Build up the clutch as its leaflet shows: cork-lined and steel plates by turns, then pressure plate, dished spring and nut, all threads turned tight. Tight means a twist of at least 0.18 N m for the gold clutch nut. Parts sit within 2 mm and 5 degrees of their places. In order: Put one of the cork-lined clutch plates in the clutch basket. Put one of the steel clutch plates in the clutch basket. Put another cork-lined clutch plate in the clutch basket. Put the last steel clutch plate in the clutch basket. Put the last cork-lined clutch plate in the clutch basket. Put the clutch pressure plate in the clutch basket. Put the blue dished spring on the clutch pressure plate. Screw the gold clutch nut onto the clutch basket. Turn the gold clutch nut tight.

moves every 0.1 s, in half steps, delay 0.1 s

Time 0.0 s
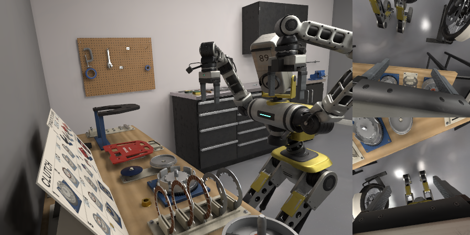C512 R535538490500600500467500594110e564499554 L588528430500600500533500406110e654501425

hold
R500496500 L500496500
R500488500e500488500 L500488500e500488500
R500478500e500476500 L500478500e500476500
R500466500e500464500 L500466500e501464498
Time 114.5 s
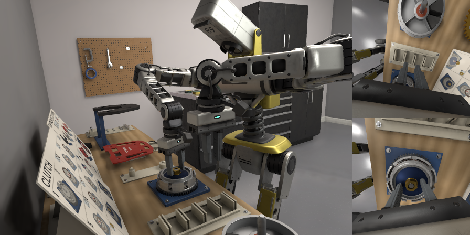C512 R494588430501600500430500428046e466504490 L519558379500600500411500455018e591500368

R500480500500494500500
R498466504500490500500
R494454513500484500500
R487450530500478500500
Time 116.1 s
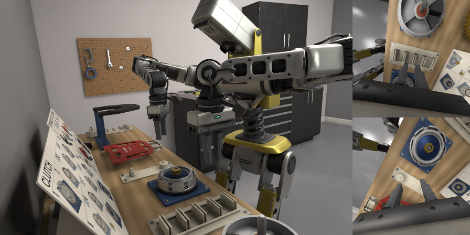C512 R482563454500600501472501404046e460494521 L519558379500600500411500455018e591500368

hold
hold
hold
hold
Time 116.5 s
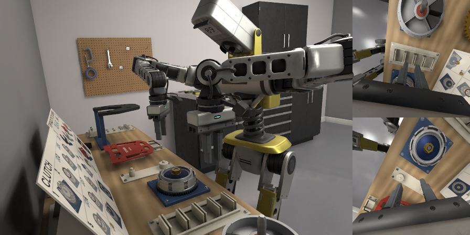C512 R482563454500600501472501404046e460494521 L519558379500600500411500455018e591500368

hold
hold
hold
hold
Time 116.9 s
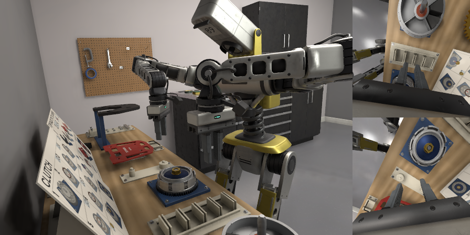C512 R482563454500600501472501404046e460494521 L519558379500600500411500455018e591500368

done
